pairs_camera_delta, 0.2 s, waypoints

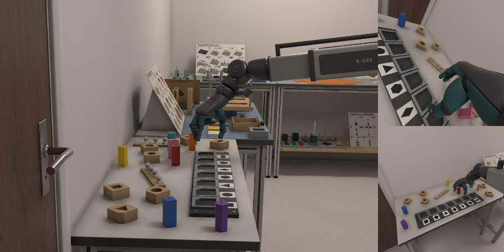R 64 31 1604, -2 98 22, -91 7 -40, 69, tips 15 6 122, 24 90 123, 6 89 123, -9 31 78, -19 32 71. Base. Camera 504, 2 -98 -22

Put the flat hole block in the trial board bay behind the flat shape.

position x=+9 y=-9 z=+47 rotation rx=+0.1 ry=-4.4 rz=-1.1 grip=+1 thumb thumb_x=+0 thumb_y=+0 thumb_z=+0 index index_x=+0 index_y=+0 index_z=+0 middle middle_x=+0 middle_y=+0 middle_z=+0 ring ring_x=+0 ring_y=+0 ring_z=-1 little little_x=+1 little_y=+0 little_z=+0
